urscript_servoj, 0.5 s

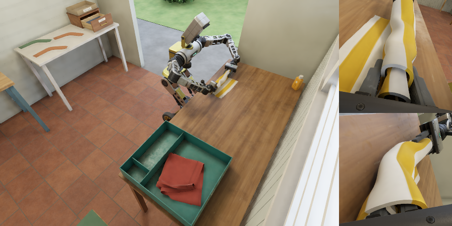R joints 120 51 -145 108 11 41 165, 411 -102 47, -1 91 -41, 15 41 90, 12. L joints 77 62 -93 106 -25 43 -86, 416 91 41, 1 -95 -33, -100 -1 1, 38. Torso joints 233. Base. Camera 944 -1368 1180, -44 51 -74, 79 61 -5
servoj([2.0955, 0.8968, -2.5264, 1.8870, 0.1958, 0.7126, 2.8786]) # right
rq_move(227) # right
servoj([1.3514, 1.0785, -1.6195, 1.8574, -0.4442, 0.7477, -1.4996]) # left
rq_move(167) # left
set_torso([0.233])
set_base([0.000, 0.000, 0.0000])

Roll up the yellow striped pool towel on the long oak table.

servoj([2.1011, 0.8932, -2.5303, 1.8878, 0.1919, 0.7109, 2.8828]) # right
rq_move(239) # right
rq_move(184) # left
